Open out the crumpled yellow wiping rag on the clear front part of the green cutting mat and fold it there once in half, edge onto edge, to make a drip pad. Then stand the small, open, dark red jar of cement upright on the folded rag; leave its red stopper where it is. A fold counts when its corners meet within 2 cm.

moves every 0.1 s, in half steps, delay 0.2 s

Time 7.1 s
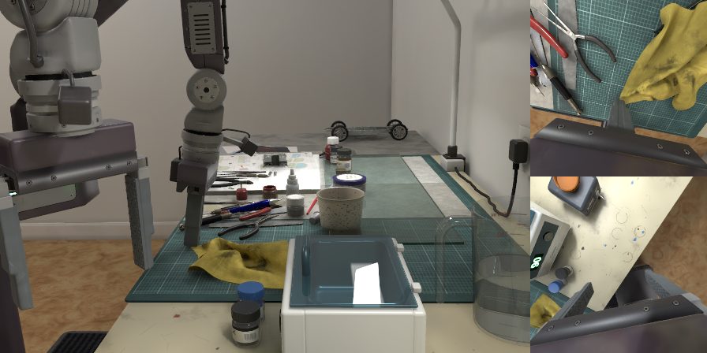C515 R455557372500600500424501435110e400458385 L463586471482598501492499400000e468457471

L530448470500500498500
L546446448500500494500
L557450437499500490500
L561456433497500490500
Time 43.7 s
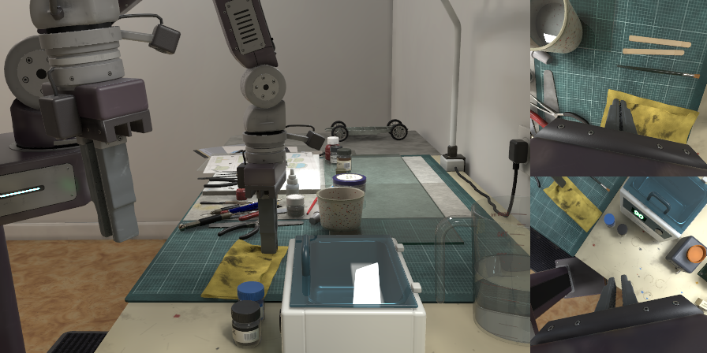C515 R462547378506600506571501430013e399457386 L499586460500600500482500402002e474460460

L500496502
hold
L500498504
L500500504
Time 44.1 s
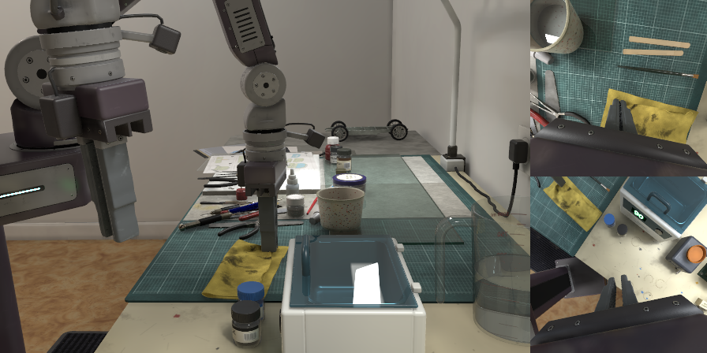C515 R462547378506600506571501430013e399457386 L499585460500600500482500402002e473460460

hold
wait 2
L502504504
L504504504
L510504505
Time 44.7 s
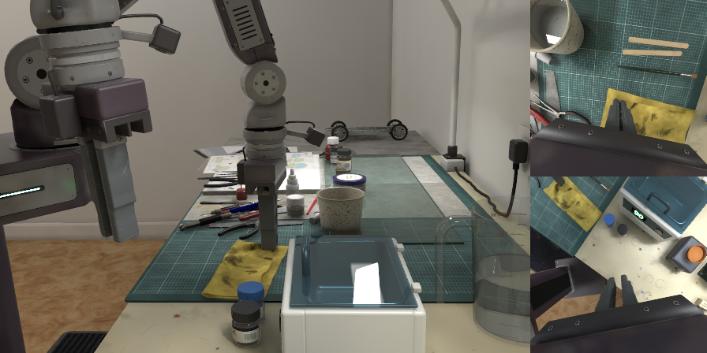C515 R462547378506600506571501430013e399457386 L499585460500600500482500402002e473459460

L514504505
L514506505
L512508505
L510508505
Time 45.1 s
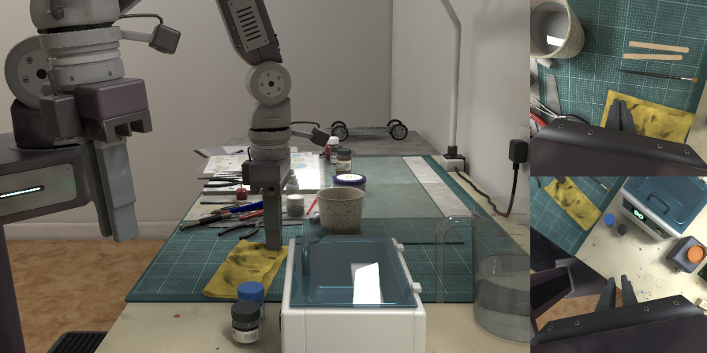C515 R462547378506600506571501430013e399457386 L501585460500600500482500402002e473460460

L506508504
L502506504500500500500
hold
hold
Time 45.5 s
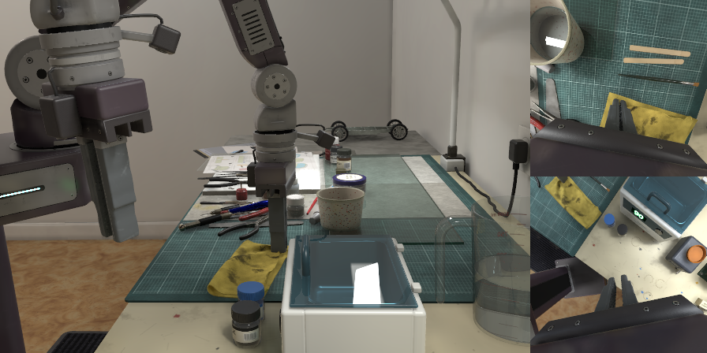C515 R462547378506600506571501430013e399457386 L503586460500600500482500402002e475461461

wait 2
L502504504500500500525
L502504506
hold
L500504506
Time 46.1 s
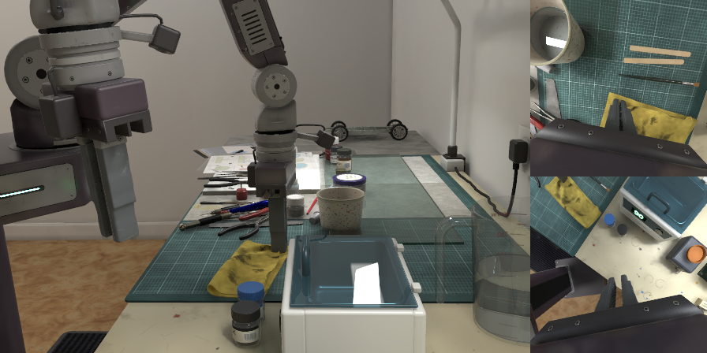C515 R462547378506600506571501430013e399457386 L503586460500600500482500402007e475462461

L500500506
L500492506
L500474506
L501454508500498502500
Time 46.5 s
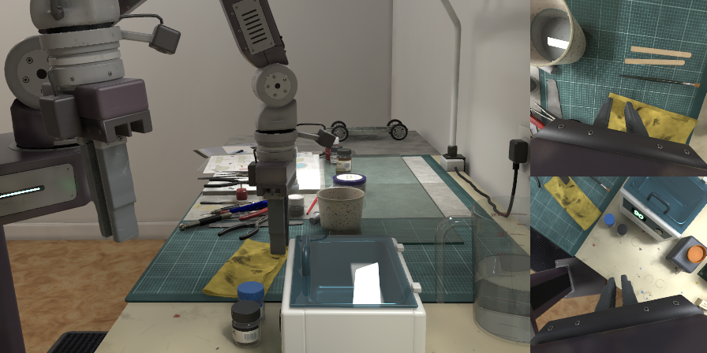C515 R462547378506600506571501430013e399457386 L503586461500600500482500402027e475461461

L503430514500494504500
L508414519500490506500
L508410523501490508500
L508414525501490510500
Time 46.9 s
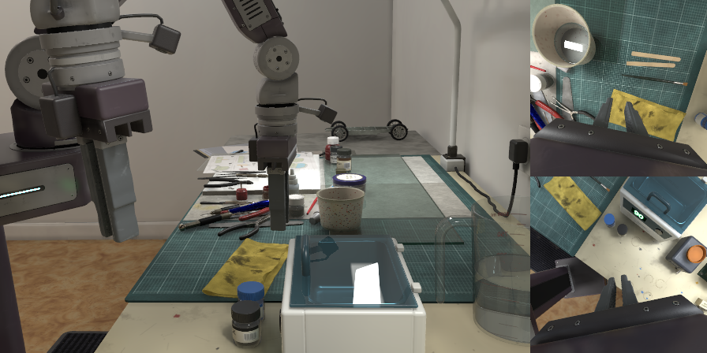C515 R462547378506600506571501430013e399457386 L503574462499600500484500401027e469456461

L508434521501490508500
L505458516
L503482508
L502496504500498502500
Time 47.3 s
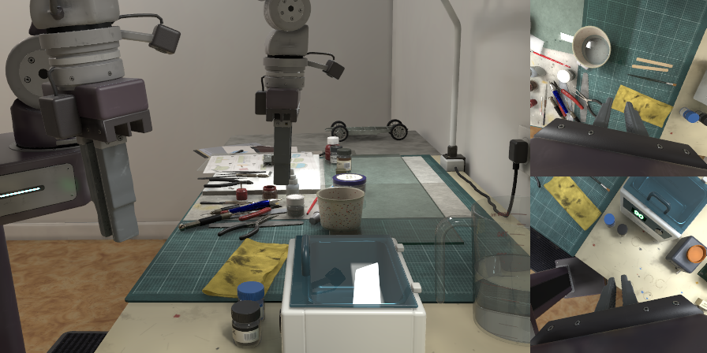C515 R462547378506600506571501430013e399457386 L505557466494600501491500400027e461450461

hold
hold
hold
hold
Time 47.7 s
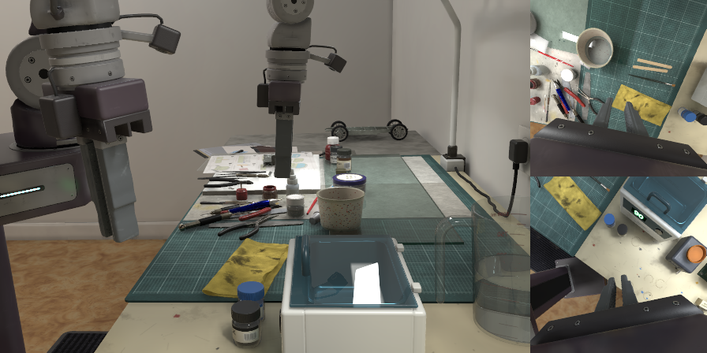C515 R462547378506600506571501430013e399457386 L505555467493600501492500400027e460449461

R498502504500500500540 L497504516500502500523
R500502504500500500540 L497506534
R500502504500500500540 L492506559500500498500
R500502504500500500514 L492506581
L489508595500500496500
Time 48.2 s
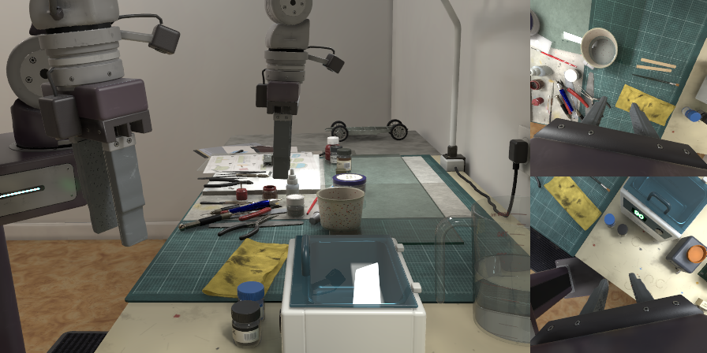C515 R462547378506600507571501430055e399457386 L505556471493600501492500400050e460449463

L488508601500500496500
L488508605
L488508607502500498500
L490510607502500496500
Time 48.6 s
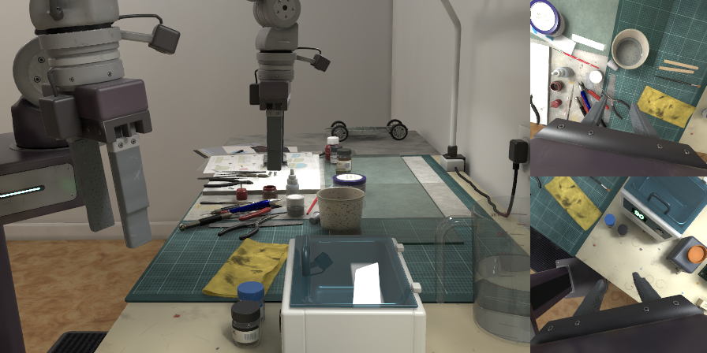C515 R462547378506600507571501430060e399457386 L502557490496600500492499400050e459451471

L490510605
L488510605502500498500
L490510603502500496500
L493520597
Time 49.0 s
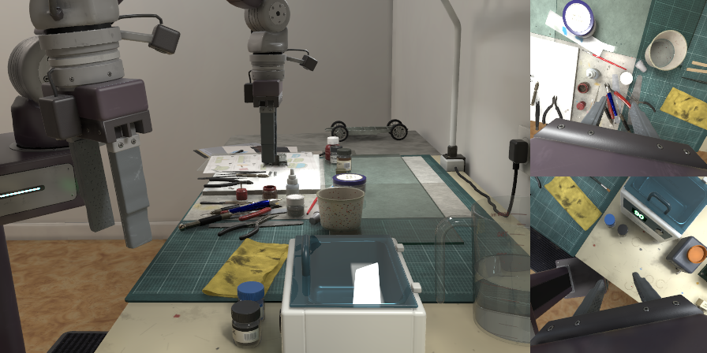C515 R462547378506600507571501430060e399457386 L499558512498600499492499400050e459455482

L499530588
L504542574
L506546558
L507538540
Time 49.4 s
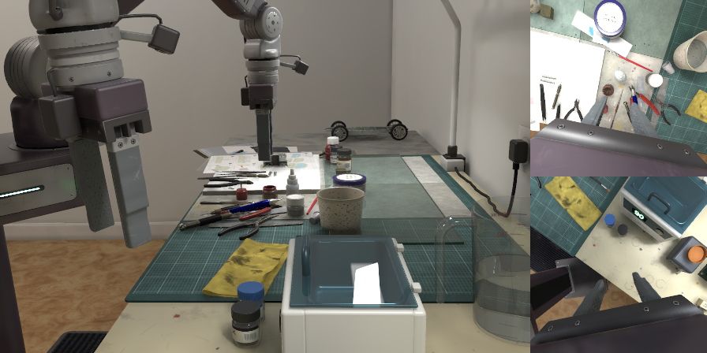C515 R462547378506600507571501430060e399457386 L498562531499600499492499400050e460462493

L506526526
L505514514
L505506508500500498500
hold
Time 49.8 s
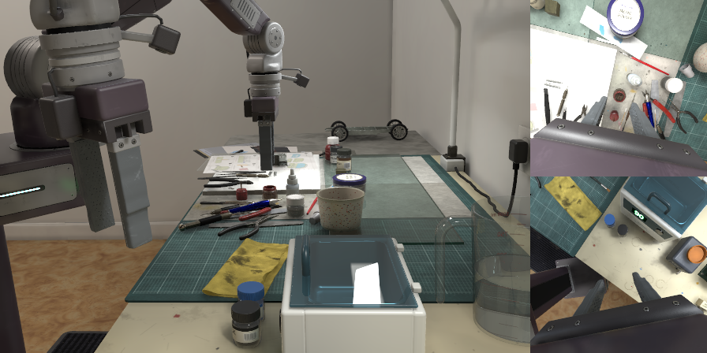C515 R462547378506600507571501430060e399457386 L498569537499600500492500400050e462470500

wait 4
L502504504
hold
hold
hold
L502510504500500500495
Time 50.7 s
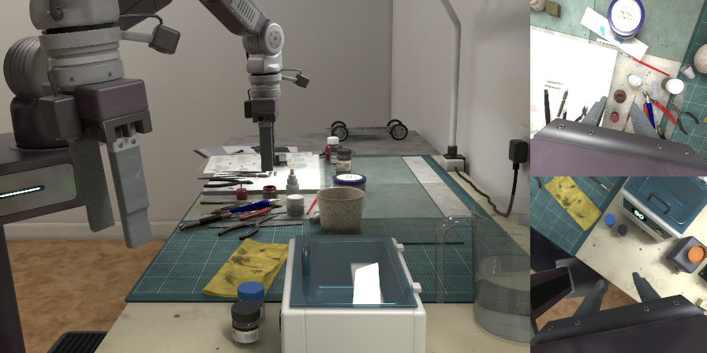C515 R462547378506600507571501430060e399457386 L499569538500600500492500400050e462471500

L502520502
L502532500
L502542500
L502546500
L502544500
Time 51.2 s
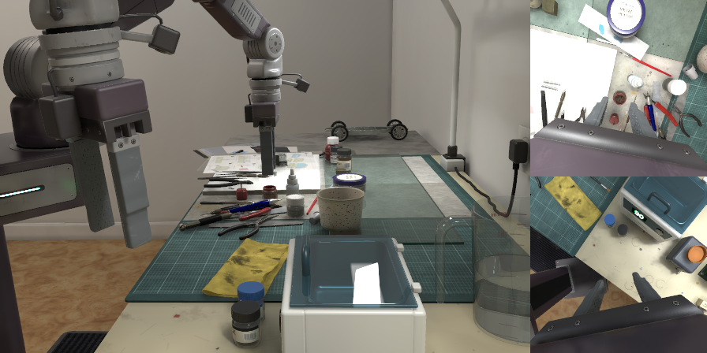C515 R462547378506600507571501430060e399457386 L499572537500600500492500400045e463472500

L500538502
L500534504
L500524504
L502516504
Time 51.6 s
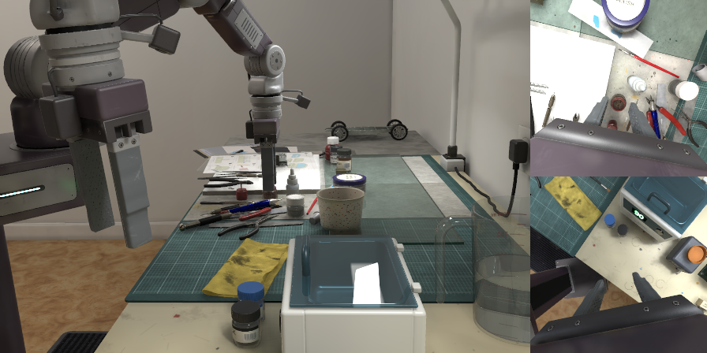C515 R462547378506600507571501430060e399457386 L499581536500600500492500400045e464476502

hold
hold
L502506504
hold
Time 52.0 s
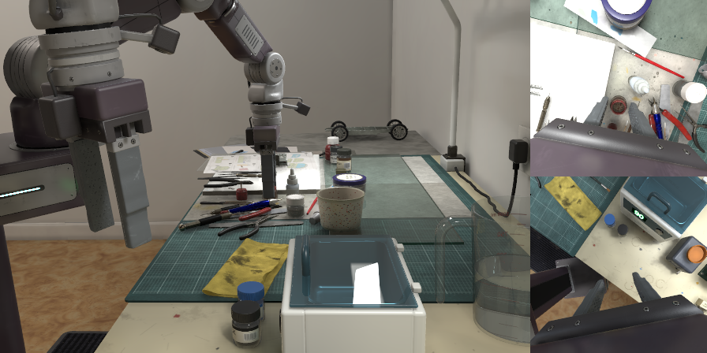C515 R462547378506600507571501430060e399457386 L499584536500600500492500400045e465478503

hold
hold
hold
L500504504498500500493
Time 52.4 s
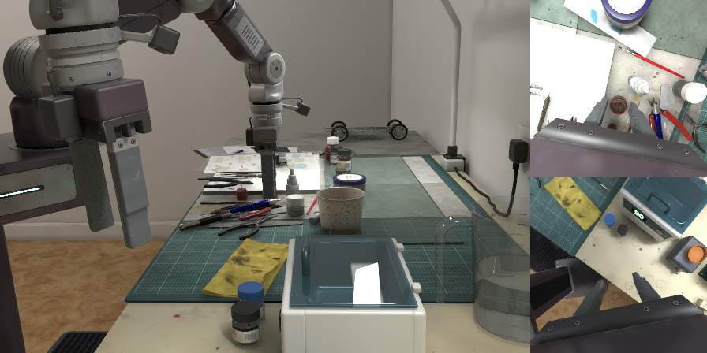C515 R462547378506600507571501430060e399457386 L499584537500600500492500400045e465478502

hold
hold
L502506504500500500493
hold
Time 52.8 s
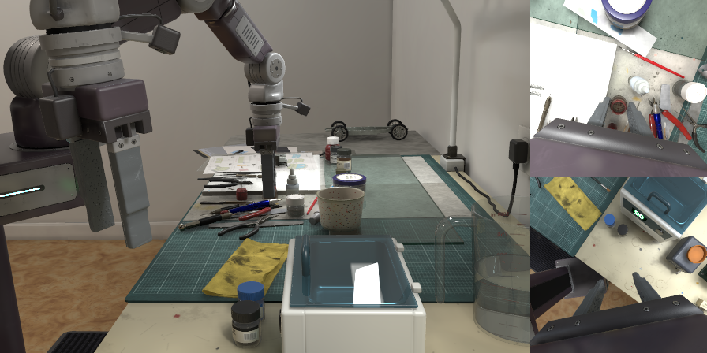C515 R462547378506600507571501430060e399457386 L499584537500600500492500400038e465478503

L502506504500500500493
hold
L502506502500500500493
L502506502498500500504
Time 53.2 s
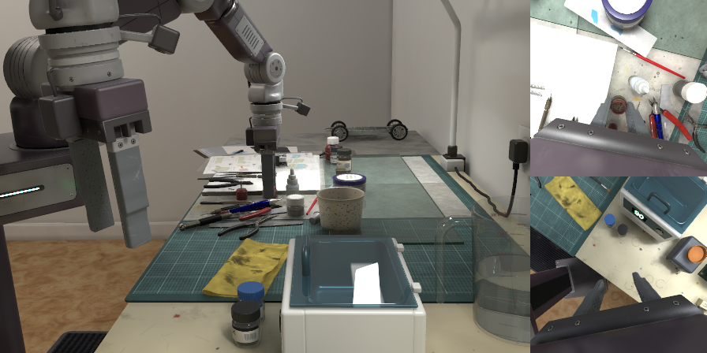C515 R462547378506600507571501430060e399457386 L499584537500600500492500400032e465478503

hold
hold
L502506504500500500500
L502504504
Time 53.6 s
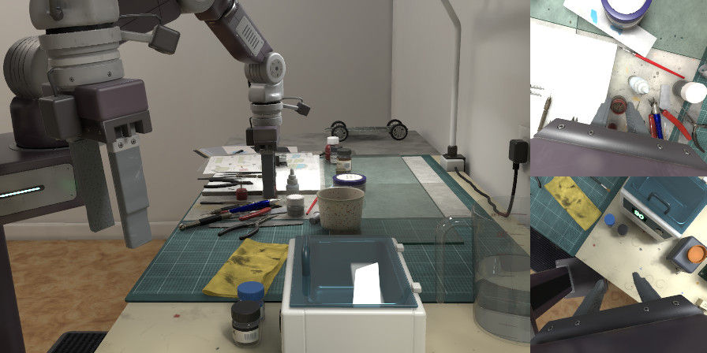C515 R462547378506600507571501430060e399458386 L499584536500600500492500400031e465478503

L502494504
L500480504
L500460504
L500446500
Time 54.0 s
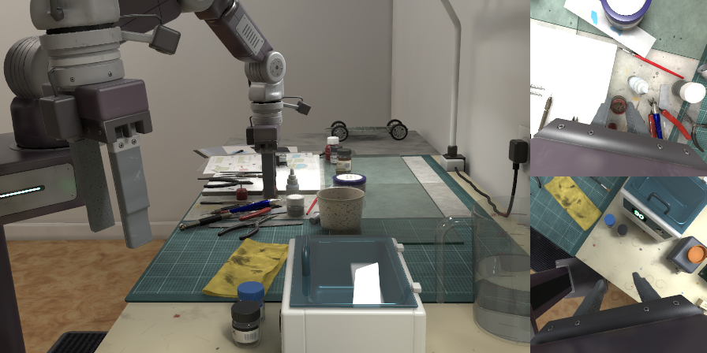C515 R463547378506600507571501430060e399458386 L499583536500600500492500400031e465478502

L499438488
L500438472
L498450448
L496466426
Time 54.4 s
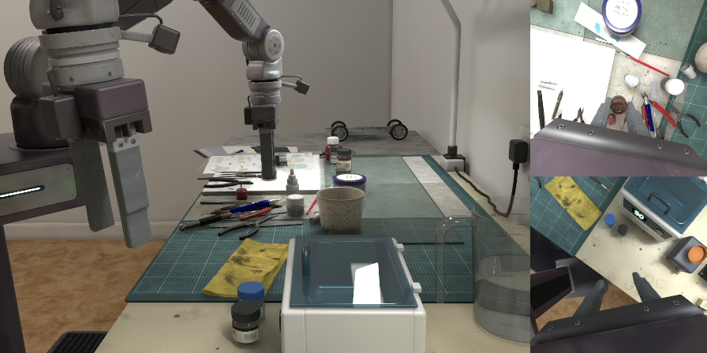C515 R462547378506600507571501430060e399457386 L499570534500600500492500400031e462471499

L493486410
L492500402
L492506398
L492508398
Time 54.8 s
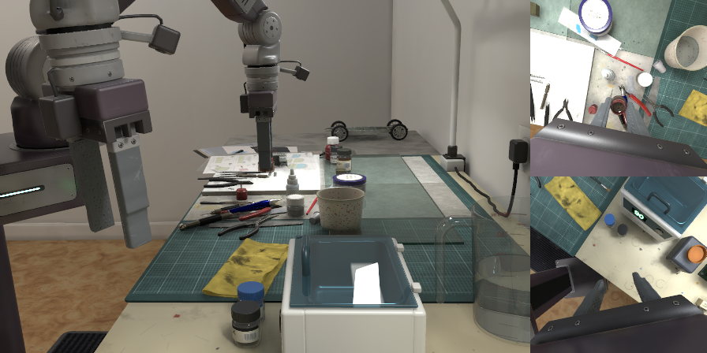C515 R462547378506600507571501430060e399457386 L497564518500600501492501400031e460459489

L492508398
L494508396
L494508396
L492508398
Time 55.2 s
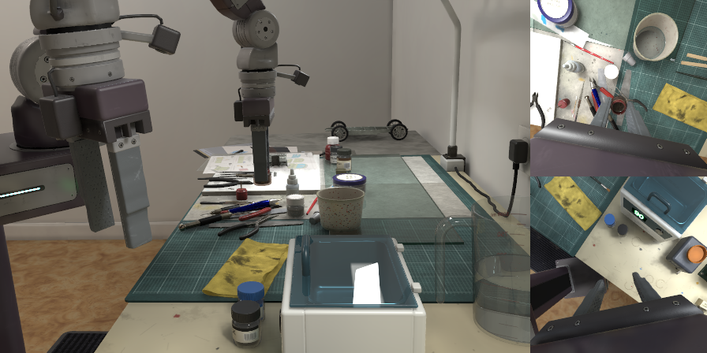C515 R462547378506600507571501430060e399457386 L496565496500600501492501400031e458452478

L492510398
L492510398
L492510398
L492516402
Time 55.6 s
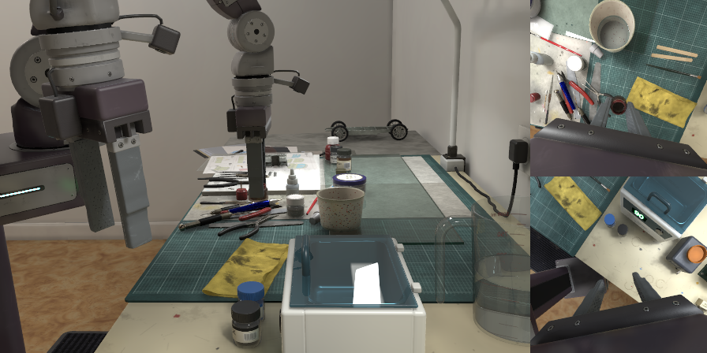C515 R462547378506600507571501430060e399457386 L494566474500600501492501400031e457448467

L495528412
L496536424
L495540440
L497536458
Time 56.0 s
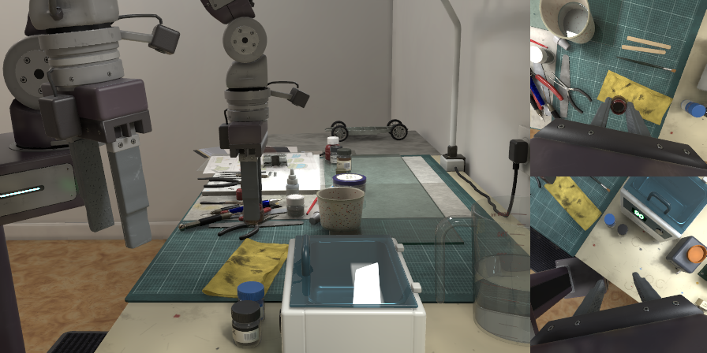C515 R462547378506600507571501430060e399457386 L493570454500600501492501400031e458448457

L498524478
L501512492
hold
hold
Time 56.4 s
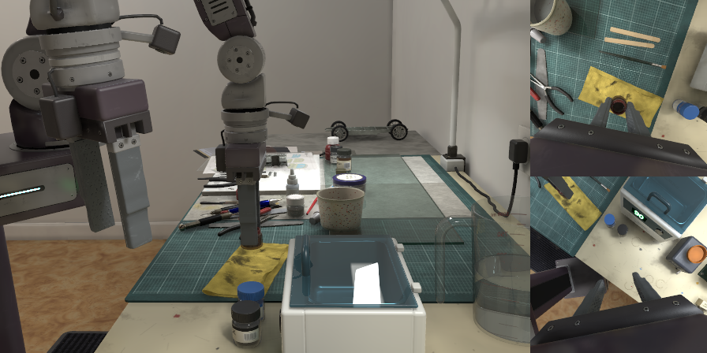C515 R462547378506600507571501430060e399457386 L492576446500600500492500400031e463451451

L500502504
hold
L500504504
L500510504
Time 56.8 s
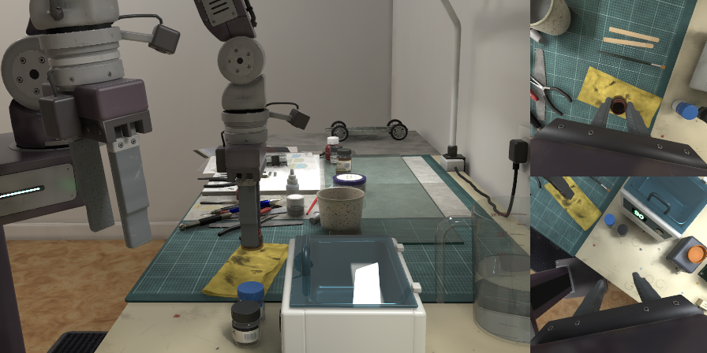C515 R462547378506600507571501430060e399457386 L492576446500600500492500400031e463451451

L502518504
L502526504
L502532502
L502528502
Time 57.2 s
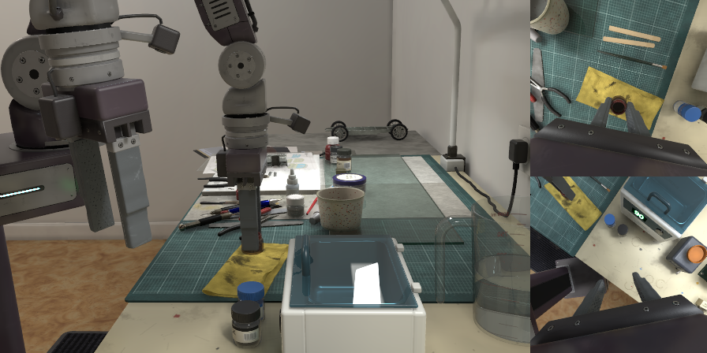C515 R462547378506600507571501430060e399457386 L492578446500600500492500400031e465452451

L500522504
L500514504
L500510504
hold
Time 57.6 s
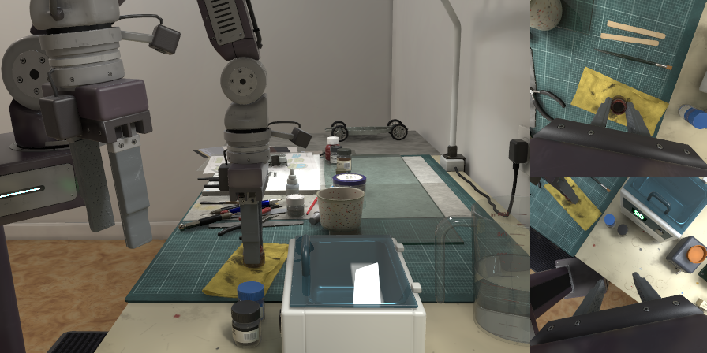C515 R462547378506600507571501430060e399457386 L492583445500600500492500400031e469456451

hold
hold
hold
hold
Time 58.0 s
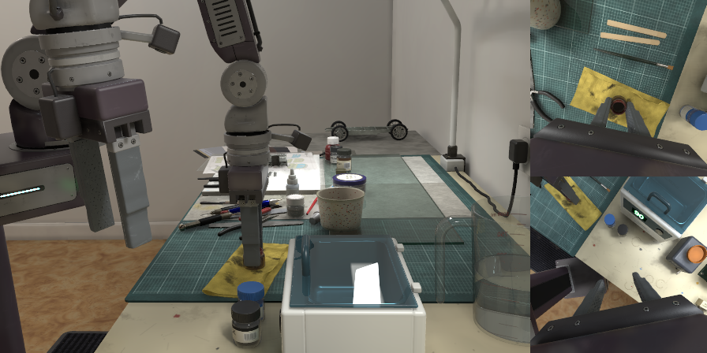C515 R462547378506600507571501430060e399457386 L493584445500600500492500400031e470456451

L498502504
hold
hold
hold
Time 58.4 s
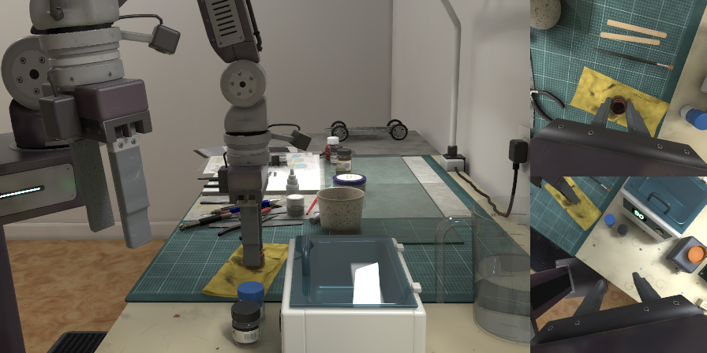C515 R462547378506600507571501430060e399457386 L492584446500600500492500400031e470456451

hold
hold
L500504502
hold
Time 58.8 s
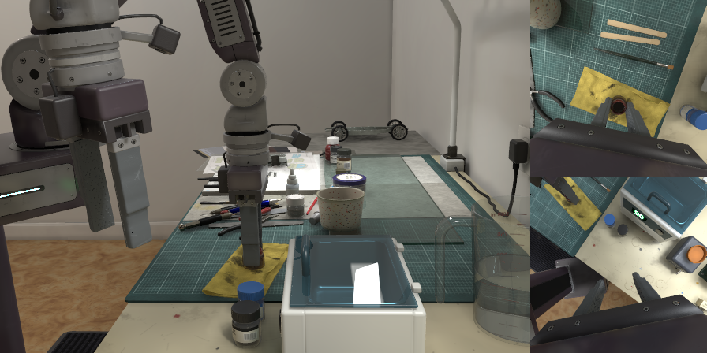C515 R462547378506600507571501430060e399457386 L492584446500600500492500400031e470456451

L500506504
L500506504
hold
hold
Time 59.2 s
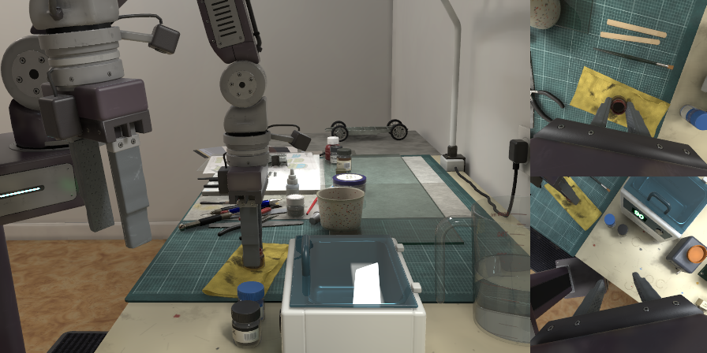C515 R462547378506600507571501430060e399457386 L492584445500600500492500400031e470456450

hold
L500502504
hold
hold
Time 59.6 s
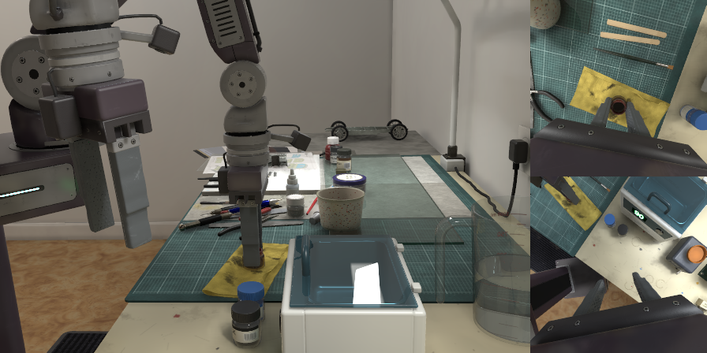C515 R462547378506600507571501430060e399457386 L492584445500600500492500400031e470456450

hold
hold
L500504504500500500528
hold
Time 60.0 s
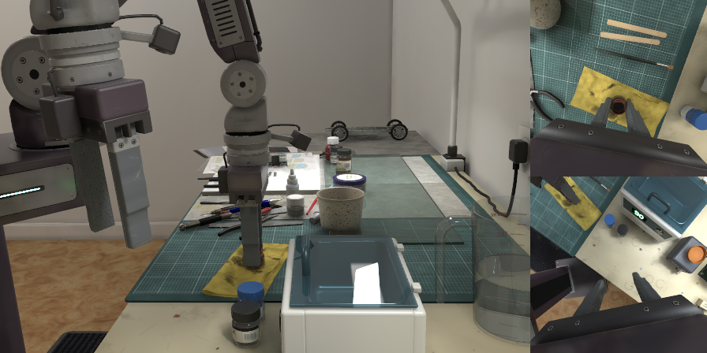C515 R462547378506600507571501430060e399457386 L492584445500600500492500400031e470456451

hold
hold
hold
hold
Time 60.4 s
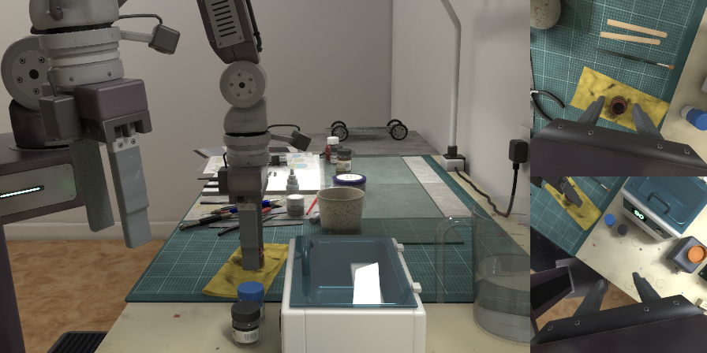C515 R462547378506600507571501430060e399457386 L492584446500600501492501400059e470457450

hold
L500496502
L500488502
L498470504
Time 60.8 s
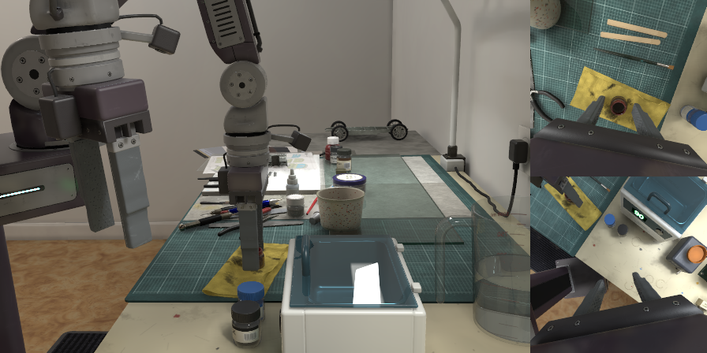C515 R462547378506600507571501430060e399457386 L492584446500600501492501400059e470457450

L500452504
L504438506
L508428505
L517420507
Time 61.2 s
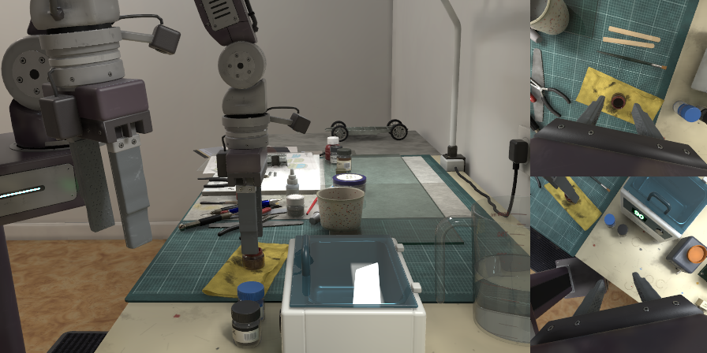C515 R462547378506600507571501430060e399457386 L492576445500600500492500400059e465452451

L527414510
L531412512
L531416510
L525434508
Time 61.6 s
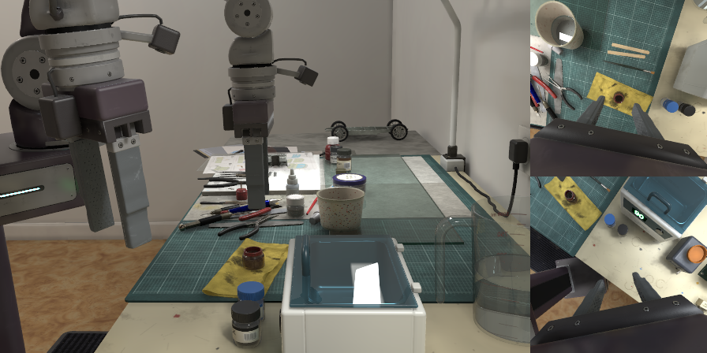C515 R462547378506600507571501430060e399457386 L496558446501600500492500400059e453445452

L517458507
L510480505
hold
hold
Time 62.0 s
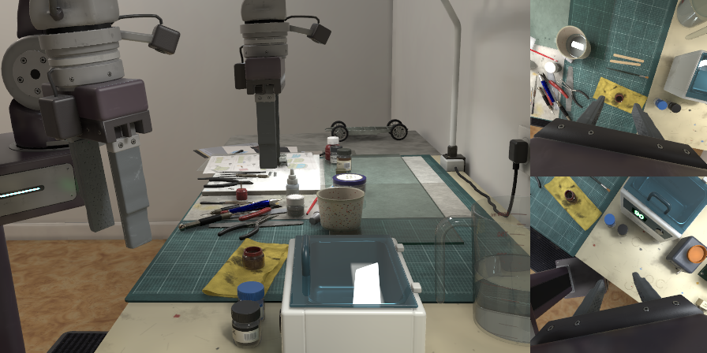C515 R462547378506600507571501430060e399457386 L501545447500600500492500400059e448442453

hold
hold
hold
hold
